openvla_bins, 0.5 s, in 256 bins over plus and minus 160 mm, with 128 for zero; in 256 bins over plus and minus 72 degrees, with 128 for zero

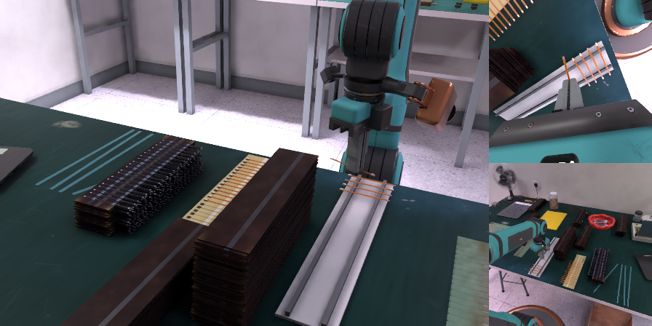R 188 1 831, 0 88 47, 71 -33 63, 2. Camera 470, 1 -88 -47

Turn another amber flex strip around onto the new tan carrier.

52 80 110 127 217 176 0
